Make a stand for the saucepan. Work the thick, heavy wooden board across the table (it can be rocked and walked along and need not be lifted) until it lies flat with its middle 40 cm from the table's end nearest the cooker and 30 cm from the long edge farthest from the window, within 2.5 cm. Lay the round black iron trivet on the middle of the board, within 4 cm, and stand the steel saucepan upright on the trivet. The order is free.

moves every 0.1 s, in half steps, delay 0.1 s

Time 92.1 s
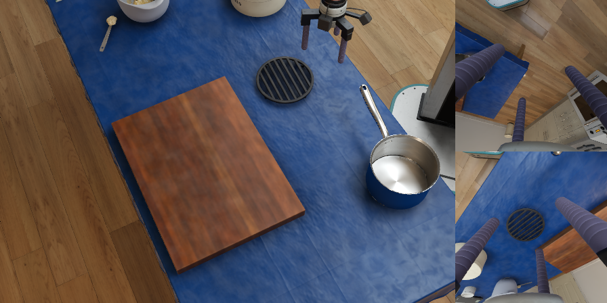C561 R551810503498599489547491412109e639699513 L689772403500600499594500467116e776724444

R486538522494536498500 L518498498
R486538522494536498497e470508483
R486538522496536501500
R488536521496536501496
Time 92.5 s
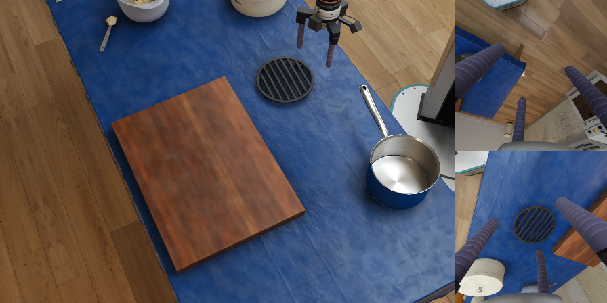C561 R548819508496599485521486403109e632700511 L693772402500600499594500467116e780725445

R489536524494536500500
R487536523494536500500
R487538523494536500500
R486538522496536501500e461510490
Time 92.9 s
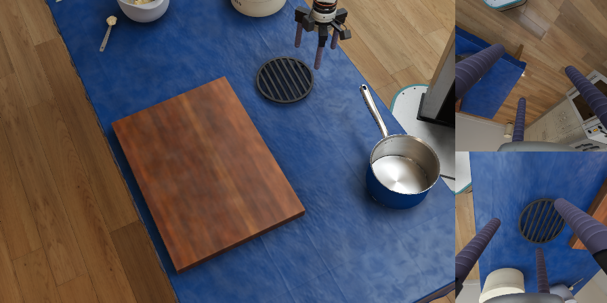C561 R545827512492598483493482402105e625700510 L693772402500600499594499467116e780725445

R486538521496536499497e462512488
R488538521494536498500e459510496
R487536523494536500500
R487536525496536501500
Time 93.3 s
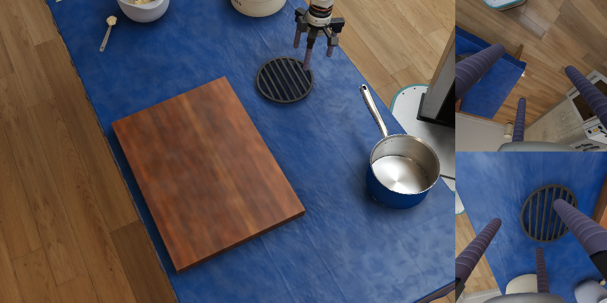C561 R542836516488598481466479408102e615702510 L693772401500600499594499467116e780725445

R487536523496536501500
R488536521494536500500
R488536521494536500497
R488532521496532501500e459512508
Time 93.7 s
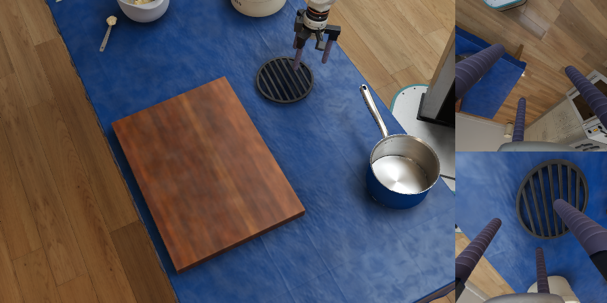C561 R539845521484597481442475422102e605704513 L693772402500600499594499467116e780725445

R492524516498524499500
R497514509498516499497
R499504504499508502497
R501500503
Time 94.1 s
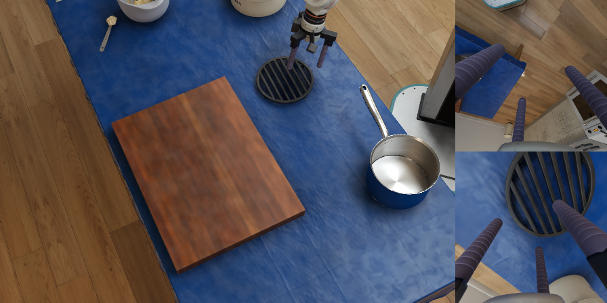C561 R537850524481597482430474434099e598706515 L692772401500600499594499467116e780725445

hold
hold
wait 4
R503496503 L503496503
hold
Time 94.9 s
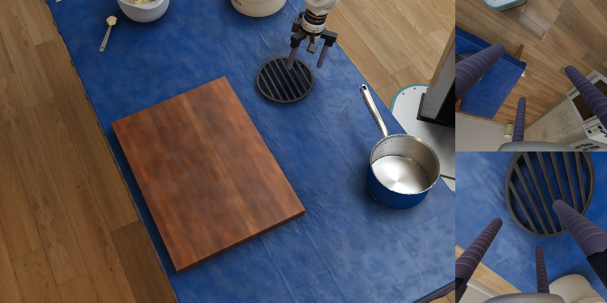C561 R537850524481597483430474434099e598706515 L693772402500600499594499467116e780725445

hold
L504500501
hold
hold
R500504500
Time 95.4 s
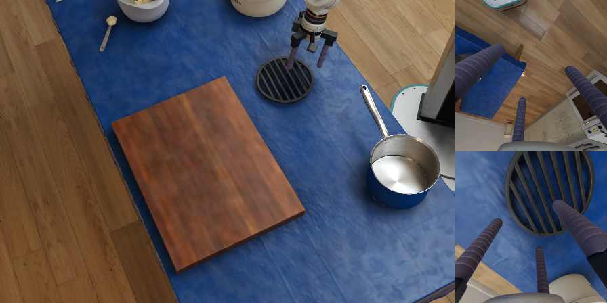C561 R537850524481597483430474434099e598706515 L693772402500600499594499467116e780725445

R498512499498500499497
R495518496 L501498503
R491522490499500502482
R488518487496500505500e477510504
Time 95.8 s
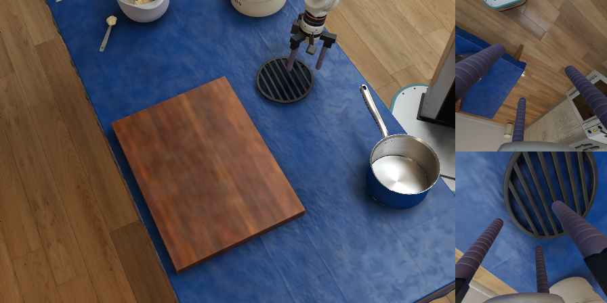C561 R537852523481596482430474434096e595707516 L693772402500600499594499467116e780725445

R486508486493500508485e481506510
R486504486489498513500e482502521
R484500486484500515482e484502520
R485498488481500518500e484504515
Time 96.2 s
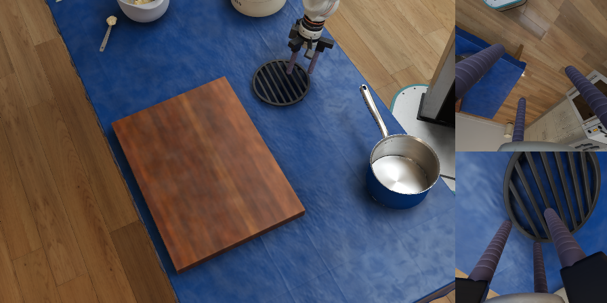C561 R534855521476594477432467435066e591708519 L693772402500600499594499467116e780725445

R487496489482500521483e481506512
R487496489482500521500
R486496486480500520492
R485498488482500521500
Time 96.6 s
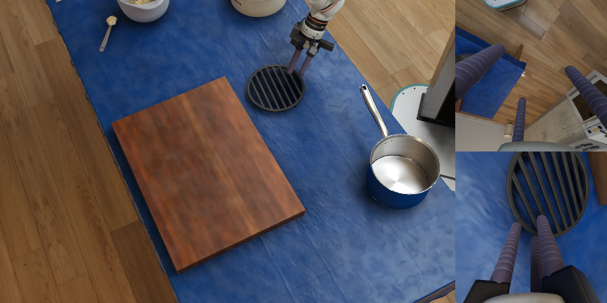C561 R531855518463586465438449441034e587709523 L693771402500600499594499467116e780725445

R485498488482500519500
R489500490486500514500
R494500494490500509500
R497500497494500506500
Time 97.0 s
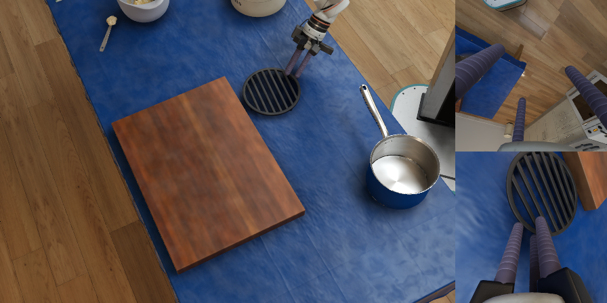C561 R528855515452575455445434448028e580713526 L693772402500600499594499467116e780725445

R498500499
hold
hold
hold
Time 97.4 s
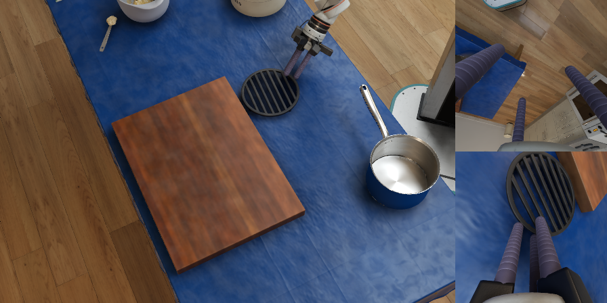C561 R527855515450573453447432450028e578714527 L693772402500600499594499467116e780725445

R501500496500504500500
R502500490500506500500
R497502484500504500500
R489502483500504500500
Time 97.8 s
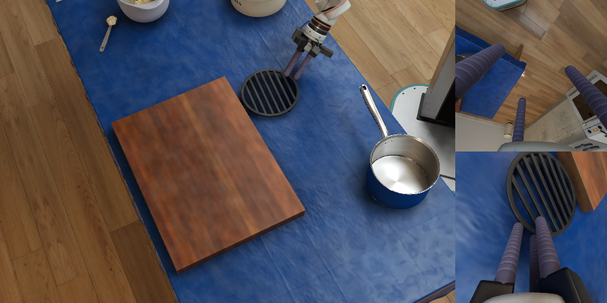C561 R527855514450573454446432451028e578714526 L693771402500600499594499467116e780725445

R488506485
R491510490
R492508493497498501500
R493502495496498505500
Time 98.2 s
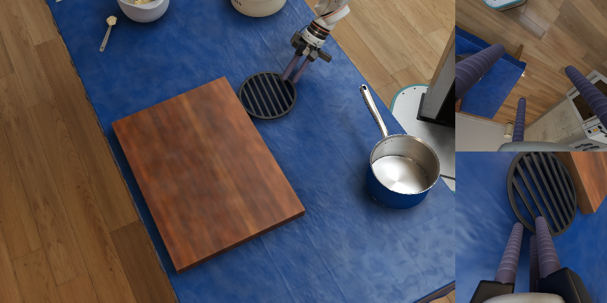C561 R526856511449573455445432452028e578715524 L693772402500600499594499467116e780725445

R493492495492498510500
R493482495486500514500
R493470495485500518500
R493464495485498518500
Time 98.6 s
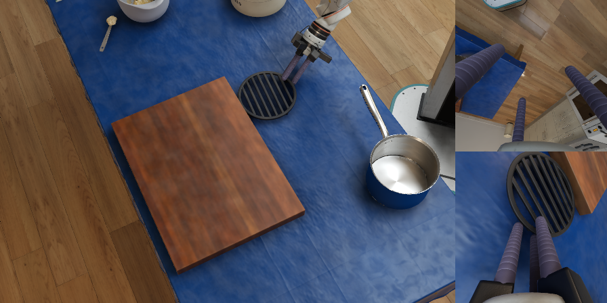C561 R525855511445568452449427456028e575716527 L693772402500600499594499467116e780725445

R489458494488498515500
R488452491492500510500e524480494
R485446488495500507500e543476464
R482448485e548474466
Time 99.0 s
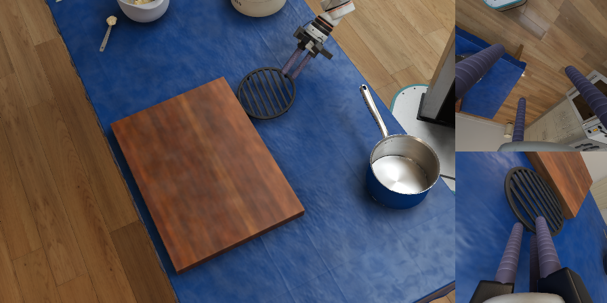C561 R524847510439559447456419462028e577714530 L693771402500600499594499467116e780725445

R479458482499498502500
R477468481
R472486477
R471502475
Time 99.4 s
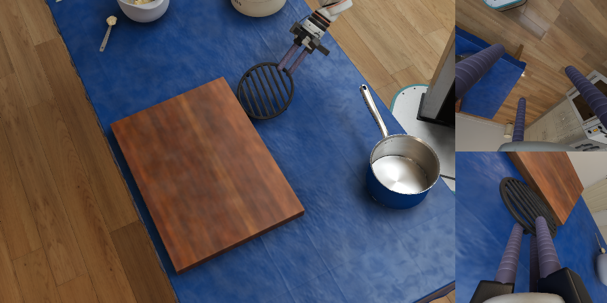C561 R520839506439558446457418462028e586709525 L693772401500600499594499467116e780725445

R472508477
R478506484
R488504491
R497500497499500502472
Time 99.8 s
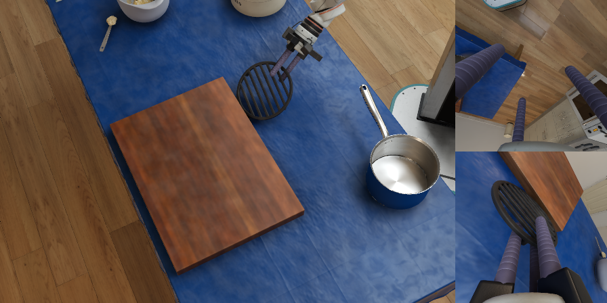C561 R515840502439557446457418462028e584711523 L693772402500600499594499467116e780725445

hold
R501496503500500500500
R501496503
hold
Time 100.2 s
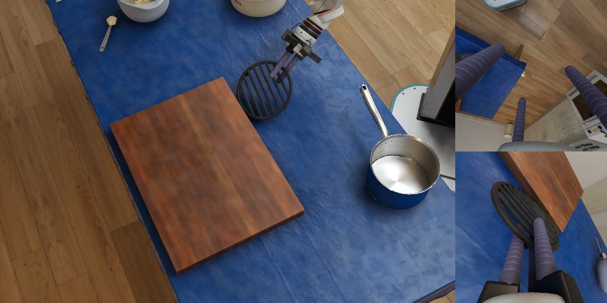C561 R514840501438556445458417463017e583711523 L693772402500600499594499467116e780725445

hold
R506504502
R507496505
R509482505
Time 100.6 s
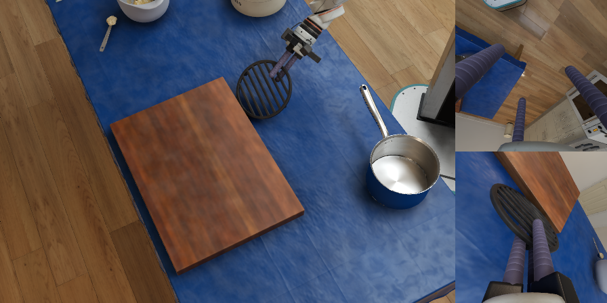C561 R514839501437555445459416464014e582711524 L693772402500600499594499467116e780725445

R509456505e553470487
R507432505e570468472
R507428505e566476475
R504444501e548486479
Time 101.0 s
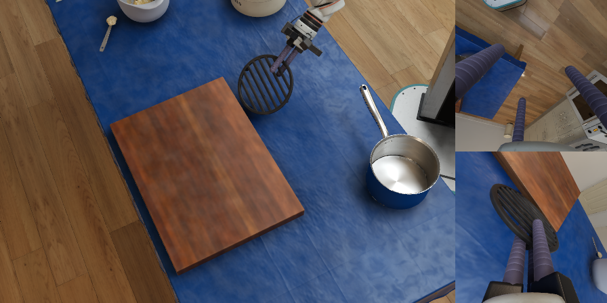C561 R515832502439559446456419461014e593706521 L692771402501600499594499467116e780725445

R500470500e523496485
hold
R499496502
hold
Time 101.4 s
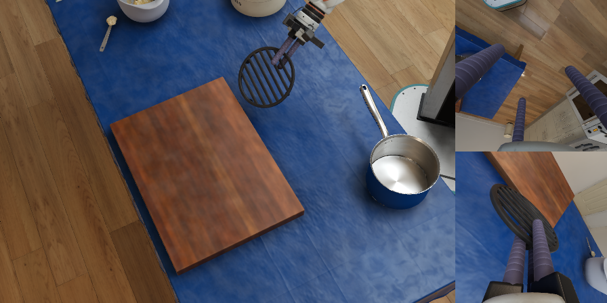C561 R515825502439558446456419461014e600704517 L693772402500600499594499467116e780725445

R503492503
R504492501497500503500
R498494493
R486496480497498503500
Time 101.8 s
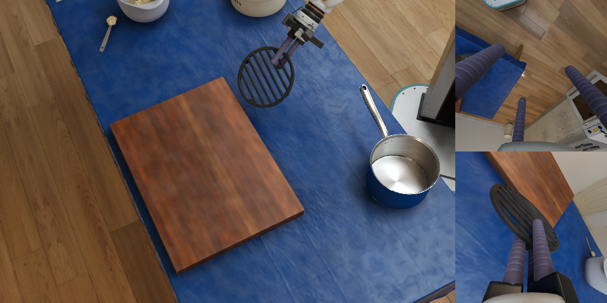C561 R515825502439558446457418462014e600704518 L693771402500600499594499467116e780725445

R468498459496494505500
R451502436494490506500
R439502423493490508500
R434500419491490507500
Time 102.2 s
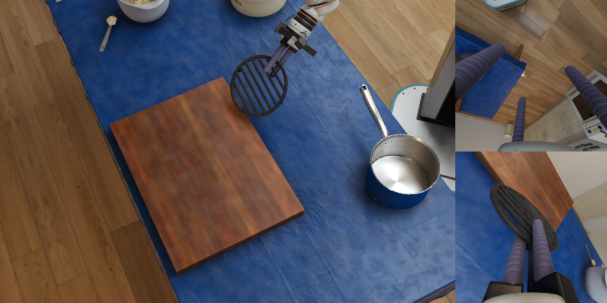C561 R508826493440555442460417462014e595707516 L693772402500600499594499467116e780725445

R436500417491488507500e454538479
R438498418491488507500
R436498417493490508500
R436498417493490508500
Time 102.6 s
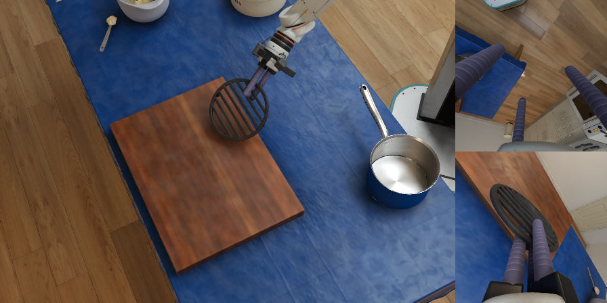C561 R493828474443550435467413463014e585715512 L693772402500600499594499467116e780725445

R436500417491490507500
R436498417491490507500
R439500423491490507500e458558476
R446502427493490508500
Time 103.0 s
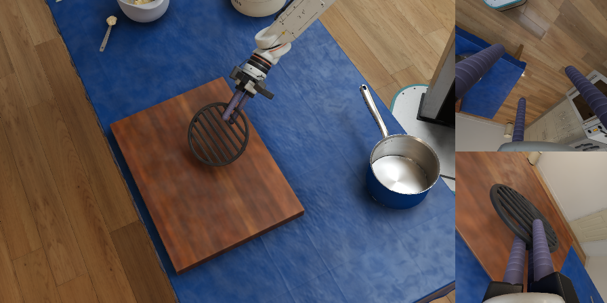C561 R478829455447545428473411464014e575725509 L693772402500600499594499467116e780725446

R457508442494492506500
R474514461
R486514480
R493510489
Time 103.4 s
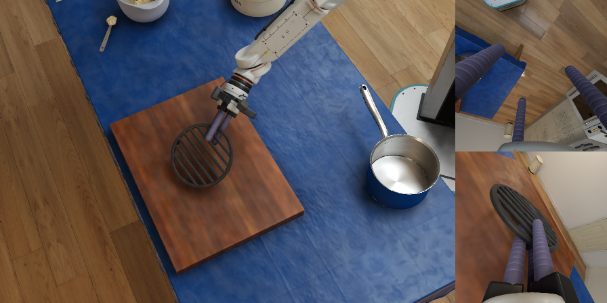C561 R468833442450541424477409466014e568736505 L693772402500600499594499467116e780725445

R500506494498500499522
R503502499500500500500
hold
hold
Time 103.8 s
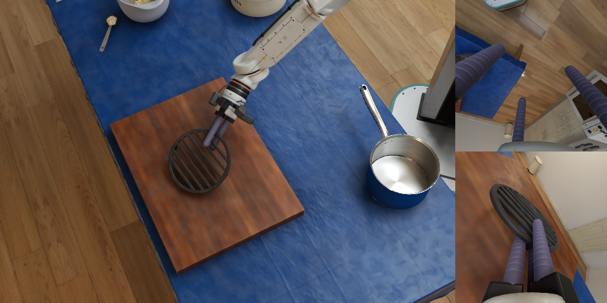C561 R467835440449540424478408467015e566739504 L693771402500600499594499467116e780725446

hold
hold
R505498504
R507504509503500499500
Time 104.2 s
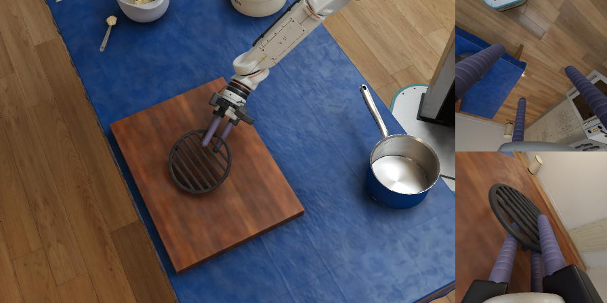C561 R467835440449540424478408466036e566739504 L693772402500600499594499467116e780725445

R513512517506500496500
R520520526508500495500
R523526530508500495500
R521526529508500495500
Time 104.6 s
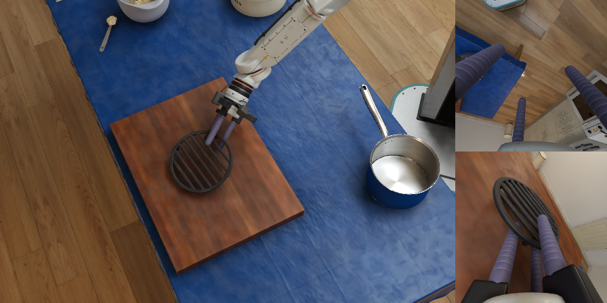C561 R469840444450545426475411462036e567739504 L693772402500600499594499467116e780725445

R518520526506500496500e503504492
R517514523506500496500
R517508523506500496500
R520502526506500496500
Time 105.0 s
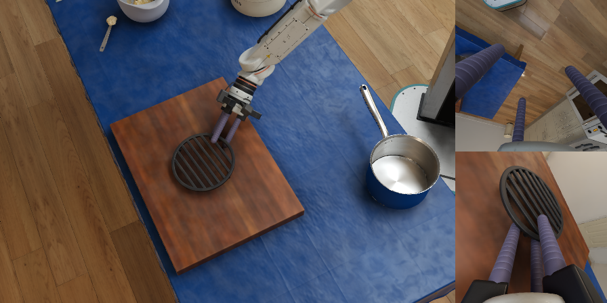C561 R473845449452551428472414458036e567739503 L693772402500600499594499467116e780725446

R520496526505500498500
R517492523503500499500
R512496515503500499500
hold
